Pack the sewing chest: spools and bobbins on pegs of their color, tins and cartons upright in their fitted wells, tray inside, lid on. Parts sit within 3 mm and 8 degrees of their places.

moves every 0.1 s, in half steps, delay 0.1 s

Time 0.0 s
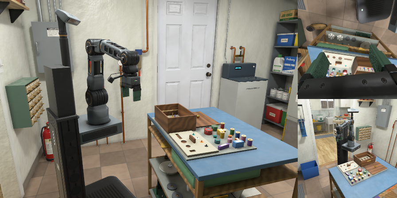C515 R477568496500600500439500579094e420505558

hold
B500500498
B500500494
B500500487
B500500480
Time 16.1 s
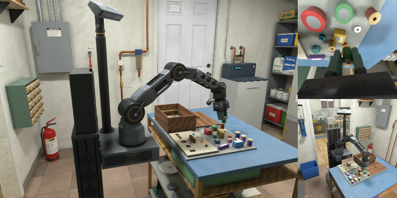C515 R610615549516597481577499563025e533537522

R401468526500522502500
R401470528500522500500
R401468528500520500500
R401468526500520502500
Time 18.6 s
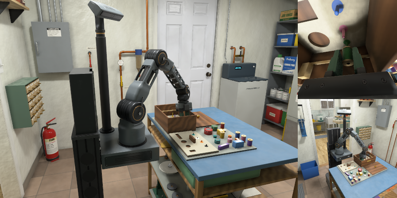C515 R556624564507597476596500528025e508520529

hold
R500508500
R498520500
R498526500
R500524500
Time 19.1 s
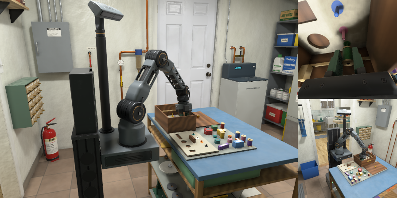C515 R556626564507597476596500528025e509521529

R500518498
R500510500500500500512
R500504500
hold
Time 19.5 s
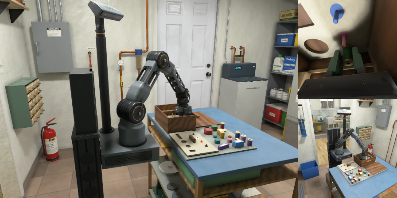C515 R556630564507597476596500528025e511523531

hold
hold
hold
R500496500
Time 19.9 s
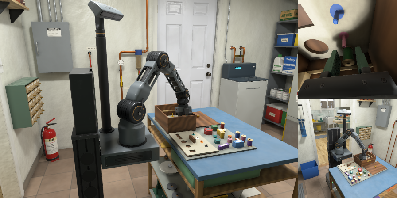C515 R556630564507597476596500528037e511523531

R500472500
R500444500
R500420498
R505410497
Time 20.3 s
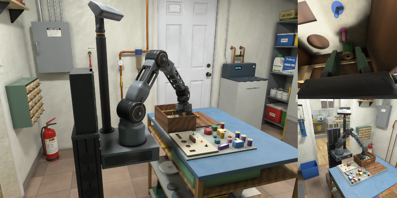C515 R556624564507597476596500528037e508520529

R521424491500496502500
R541446483500490502500
R567472471502484500500
R585494463504478501500
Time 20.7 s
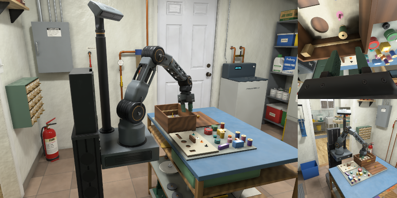C515 R563607561508597477594500534037e506516521

R594512459504476501500
R596522461504476501500
R594528461502474500500
R594532459502474500500
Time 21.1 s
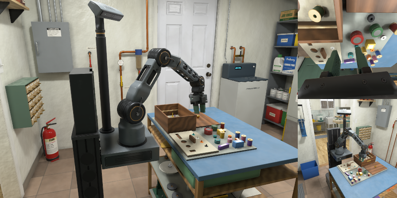C515 R583610552510598482587500550037e517521520

R594532461503474503500
R594532461503474503500
R594534461504474501500
R592534460504474501500
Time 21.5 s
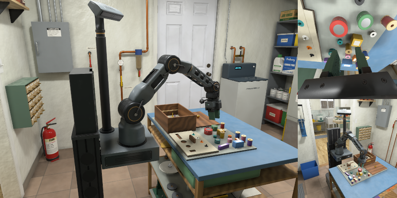C515 R601616544511598486576501565037e527528518

R592532460504474501500
R589532462504476501500
R578530467501480502500
R559524475501484502500
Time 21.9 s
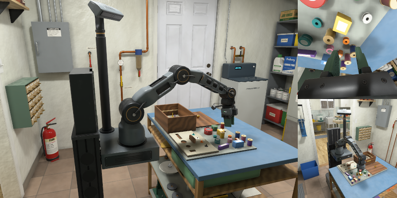C515 R621623535512599491563500578037e540543515

R536520486500490500500
R518516494500494498500
R507510497
R502506499
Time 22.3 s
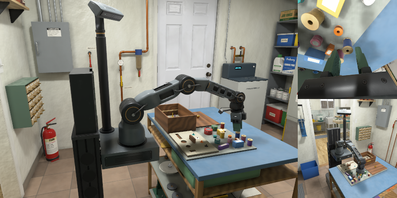C515 R630627531511599493555500583037e546553513

hold
hold
hold
R500506502
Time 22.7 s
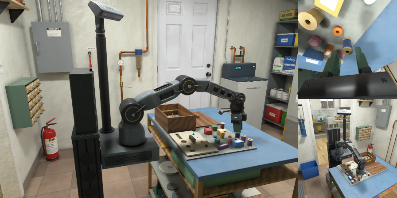C515 R631628531512599493555500583037e546554513

R500514502
R500524500
R500528500
R500522500
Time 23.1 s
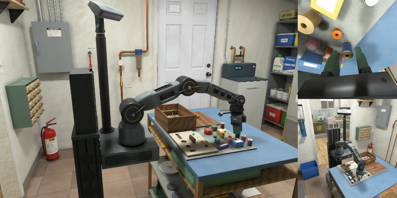C515 R631633531512599493555500583037e547556513

R500512500
R500506500
hold
hold
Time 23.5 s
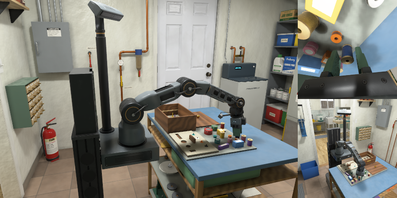C515 R631635531512599493555499583037e547557513

R500500500500500500463
hold
hold
hold
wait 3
